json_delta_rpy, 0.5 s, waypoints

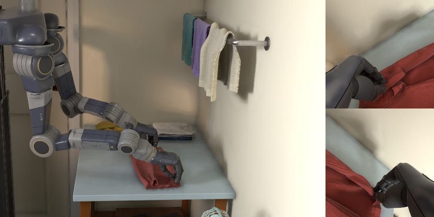R 566 -197 27, 34 4 -94, 93 12 34, 0, tips 15 42 124, 20 54 126, 3 49 125, -12 47 122, -28 49 110. L 507 41 39, 25 7 -97, -94 -24 -26, 0, tips 14 -39 125, 21 -52 126, 3 -49 125, -13 -47 122, -28 -50 109. Base. Camera 312 -1672 740, 13 95 -29, 99 -12 5

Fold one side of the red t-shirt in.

{"right": {"position": {"x": -4.2, "y": 0.0, "z": -0.5}, "thumb": {"thumb_x": 3.6, "thumb_y": 30.2, "thumb_z": -15.5}, "index": {"index_x": -0.8, "index_y": -20.0, "index_z": -9.0}, "middle": {"middle_x": 2.0, "middle_y": -7.4, "middle_z": -4.4}, "ring": {"ring_x": 0.0, "ring_y": 0.7, "ring_z": 0.0}, "little": {"little_x": 0.1, "little_y": 0.4, "little_z": 0.0}}, "left": {"position": {"x": -3.0, "y": -0.6, "z": -1.5}, "thumb": {"thumb_x": 5.2, "thumb_y": -32.1, "thumb_z": -15.7}, "index": {"index_x": -1.9, "index_y": 19.8, "index_z": -9.0}, "middle": {"middle_x": 1.9, "middle_y": 8.4, "middle_z": -4.9}, "ring": {"ring_x": 0.0, "ring_y": -0.4, "ring_z": 0.0}, "little": {"little_x": 0.2, "little_y": 0.1, "little_z": -0.1}}, "base": {"forward": -0.5, "left": 0.3, "turn_left": 0.0}}
